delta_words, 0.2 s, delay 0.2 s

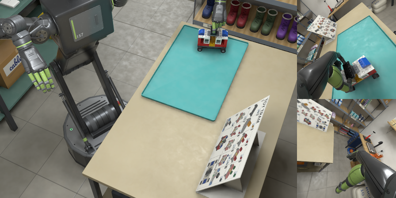R -426 1060 954, 0 100 0, 58 0 -82, 96, tips 15 -12 123, 21 106 124, 4 106 125, -13 107 122, -28 104 102. L 322 1366 1567, -2 100 2, 13 -1 99, 35, tips 13 -12 115, 15 -79 115, 6 -45 63, -10 -42 56, -22 -42 51. Base. Camera 2323, -2 78 62, 100 3 0

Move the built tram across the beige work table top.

R right 1t500500500 L right 1 up 22 near 1 tipaway 0 open 1t502500497i500497499m500501507r500501504l500501503 B500500500
